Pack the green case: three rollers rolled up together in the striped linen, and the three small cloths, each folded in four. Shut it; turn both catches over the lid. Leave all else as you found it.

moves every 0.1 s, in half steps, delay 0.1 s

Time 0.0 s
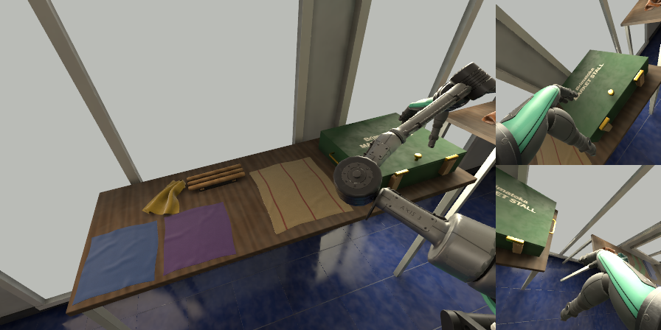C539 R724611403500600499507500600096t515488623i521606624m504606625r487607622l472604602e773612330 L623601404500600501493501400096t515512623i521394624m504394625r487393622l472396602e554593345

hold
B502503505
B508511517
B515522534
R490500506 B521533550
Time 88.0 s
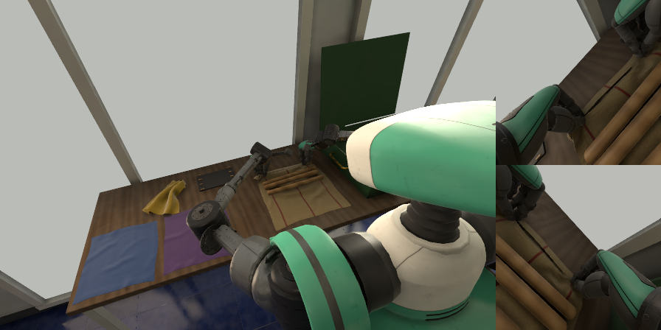C539 R548670457500600501445499584000t514545623i522546624m505548625r487547621l473549609e637609396 L503668443500600502506502400000t514461625i517448626m505452626r488453622l472451609e466621341

R504506498
R504506498 L499508497
hold
hold
hold
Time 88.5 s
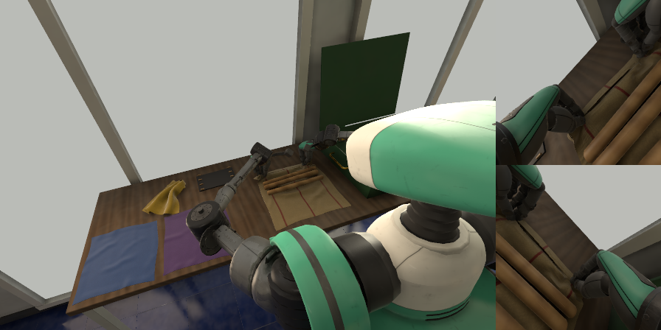C539 R549670456500600501445499584000t514545623i522546624m505548625r487547621l473549609e637609396 L503668442500600502506502400000t514461625i517448626m505452626r488453622l472451609e465622341

R503498499
R501488498
R500478500
R497474501
R497476501
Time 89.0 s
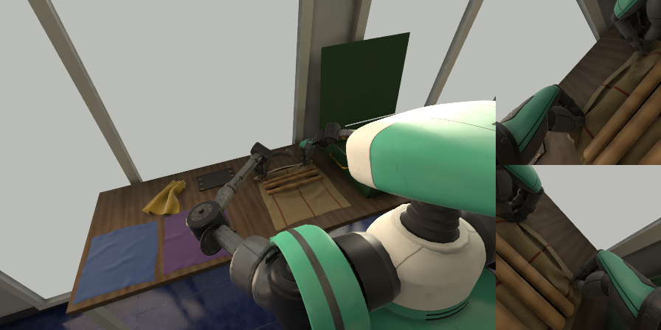C539 R549667456500600500445500584000t514546622i522546624m505548626r487547621l473549609e638608396 L503668443500600502506502400000t514461625i517448626m505452626r488453622l472451609e465621341

R497482501
L499508497
hold
Rt503511496i498496498m499498498r500504500l500504500
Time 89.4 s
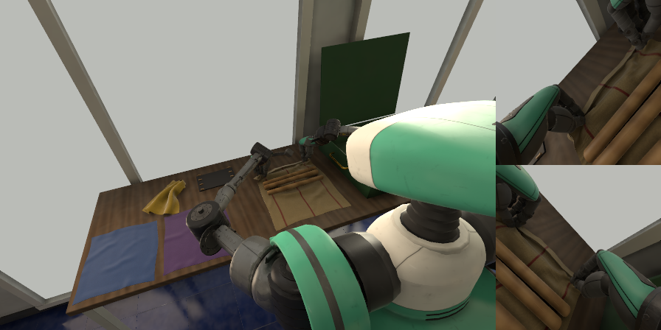C539 R549665456500600500445500584000t514546622i522546624m505548626r487547621l473549609e638607396 L503668442500600502506502400000t514461625i517448626m505452626r488453622l472451609e465622341

hold
Rt503506498i498498499m499499498
Rt502504498i499497499m500499499
Rt501497500i500501500m500501500
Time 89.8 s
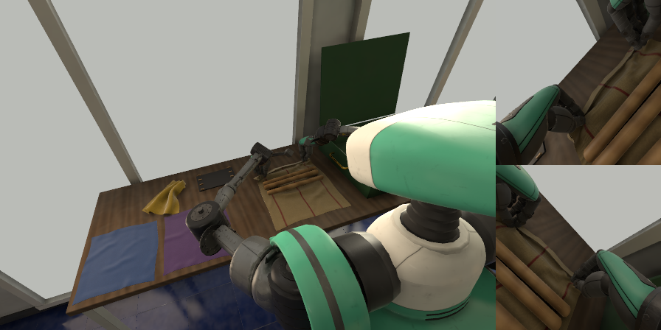C539 R549665456500600500445500584000t513546623i521550625m504550625r487551621l473553609e638607396 L503668442500600502506502400000t514461625i517448626m505452626r488453622l472451609e465622341

R498500499t501495500i501502500m500503500r500502501l499502500
R498500496t501488501i502511501m499510501r500510501l498509501
R496498495500498500500t501482501i502520502m499516501r500513500l499515500
R494498494502496501500t501483501i501519500m500513500r500516500l500513500
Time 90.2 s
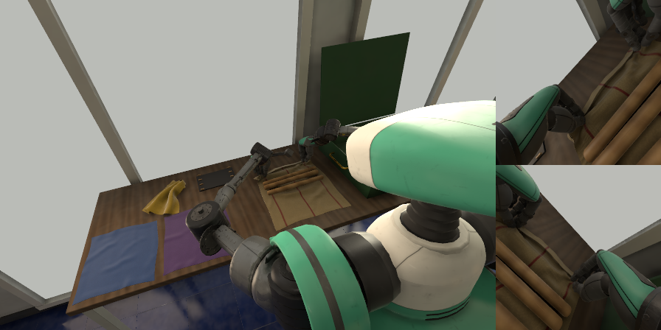C539 R548664455500600500445500583010t513534623i523558626m503560626r487559622l471562610e638607396 L503668442500600502506502400000t514461625i517448626m505452626r488453622l472451609e465622341

R492498493502496501500i499512500m500510500r500509500l501508499
R492500493500496500500t501496500i498505499r500506500l501505500
R492500493500496500500
R492498493502496501500m501501499 L498508499
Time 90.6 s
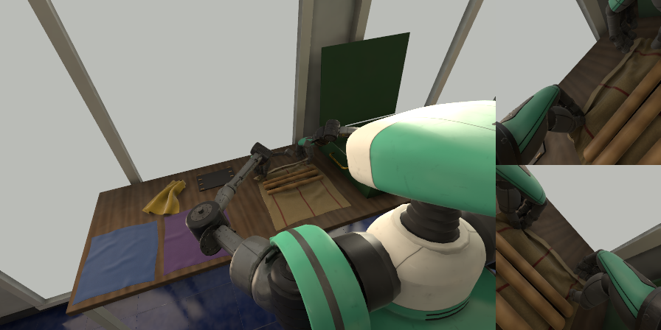C539 R547664454500600501443499582031t514524624i522570626m503570626r487569622l472570609e638607396 L503668442500600502506502400000t514461625i517448626m505452626r488453622l472451609e465622341

R494498494t501501501i499499500m501500499
R497500498500498500500
R497500498i500499500
R498500499
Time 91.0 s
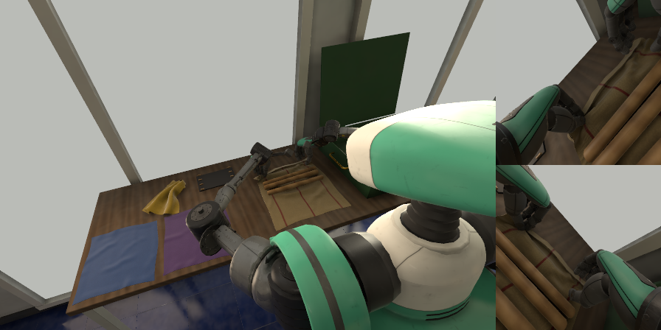C539 R546664453499600501441498581030t515524625i521569626m504570625r487570622l472571610e638607396 L503668442500600502506502400000t514461625i517448626m505452626r488453622l472451609e465622341

hold
L498508499500500500500
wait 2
R499504502
R501508503502500501500
R500514504502502501500
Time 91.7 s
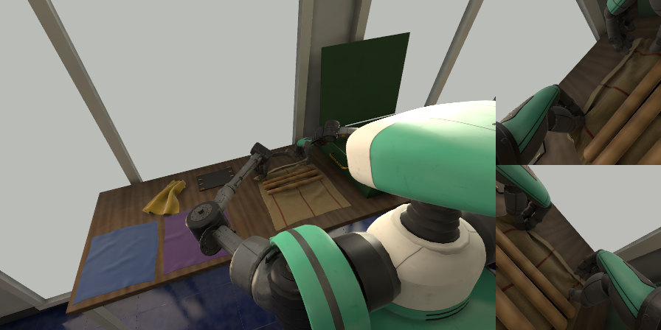C539 R546665453499600502441498581030t515525625i521569626m504570625r487570622l472571610e638607396 L503668442500600503506503400000t514461625i517448626m505452626r488453622l472451609e465622341

R501518505
R500522504502504501500
R501520505
R502518504502502501500
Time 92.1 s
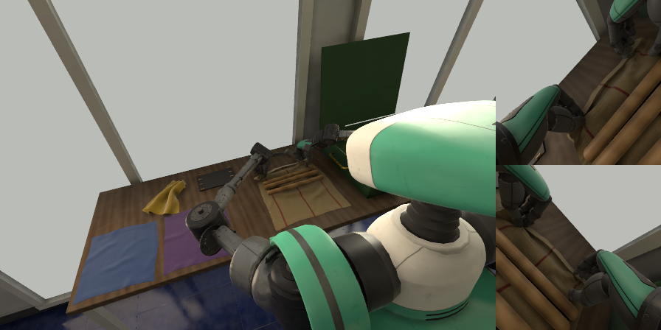C539 R546668454498600503443497582030t515525625i521569626m504570625r487570622l472571610e637609396 L503668442500600503506503400000t514461625i517448626m505452626r488453622l472451609e465622341

R501514505502502501500
R501512503
R499508502
hold
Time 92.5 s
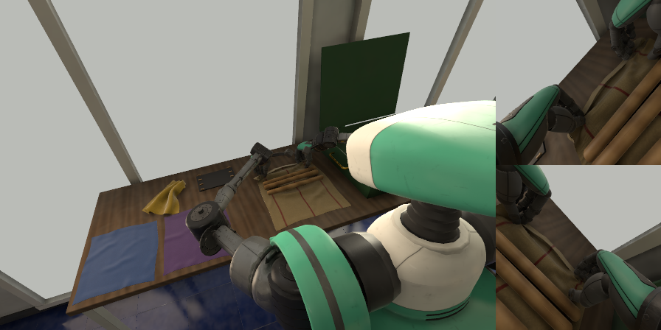C539 R546670455498600504444496582030t515524625i521569626m504570625r487570622l472571610e637610396 L503668442500600503506503400000t514461625i517448626m505452626r488453622l472451609e465622341

hold
Rt500504500i500496500m500497500r500496500l500497500
Rt500506500i500494500m500495500r500495500l500495500
Ri500494500m500495500r500495500l500495500
Rt501506500i500494500m500495500r500495500l500494500
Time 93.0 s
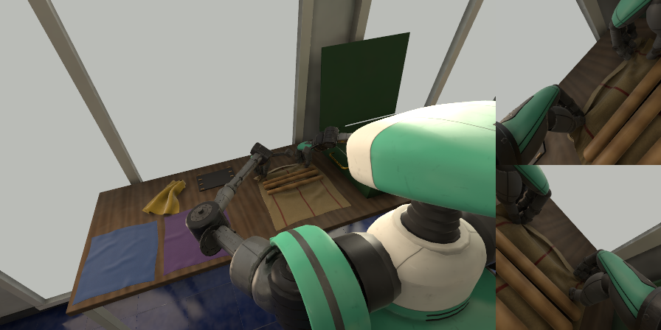C539 R546670455498600504444496582022t514528625i521564626m504565625r487565622l472567610e637610396 L503668442500600503506503400000t514461625i517448626m505452626r488453622l472451609e465622341

Rt501506500i500494500m500495500r500495500l500494500
Rt500506500i500494500m500495500r500495500l500494500
Rt500507499i500494499m500495500r500495500l500494500
Rt500507499i500493499m500495500r500495500l500494500
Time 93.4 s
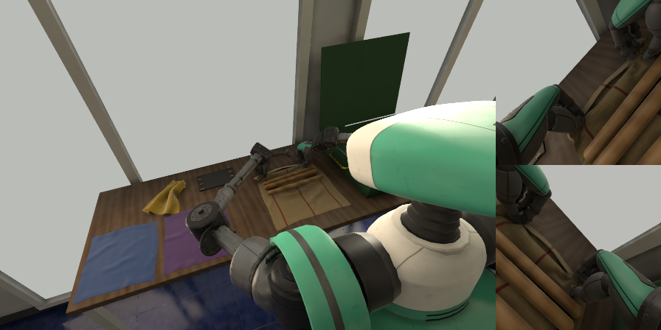C539 R546670455498600504444496582012t515532625i521558626m504560625r487560622l472560610e637610396 L503668442500600503506503400000t514461625i517448626m505452626r488453622l472451609e465622341

Rt500507499i500494500m500495500r500494500l501494500
Rm500495500r500494500l501494499
Rt500506500i500494499m500494500r500494500l500494499
Rt500506499i500494498m500494499r500494500
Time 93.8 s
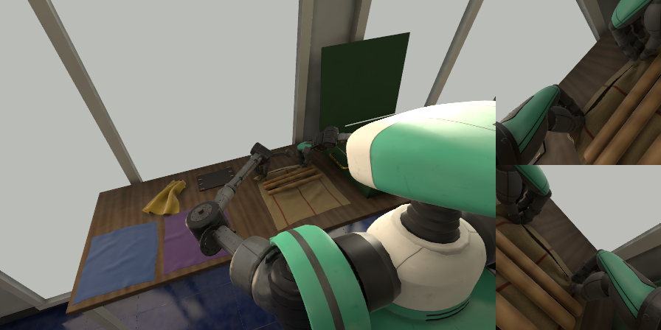C539 R546670455498600504444495582001t515537625i521552626m504554626r487552622l472551609e637610396 L503668442500600503506503400000t514461625i517448626m505452626r488453622l472451609e465622341

Rt500507499m500494499r500495500
Rt501509497i499495498m500498498
Rt502519493i498490496m501496497
Rt503529487i498484493m501493496
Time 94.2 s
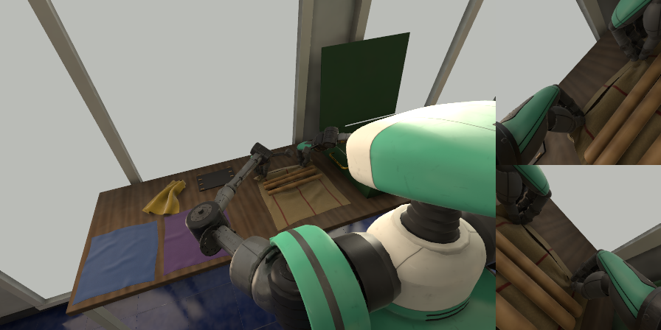C539 R546670455498600504444495582000t515539625i521551626m504551625r487547622l472549609e637610396 L503668442500600503506503400000t514461625i517448626m505452626r488453622l472451609e465622341

Rt504531485i498482492m501492496
Rt505530486
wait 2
L498508499
R502504501 L498506499
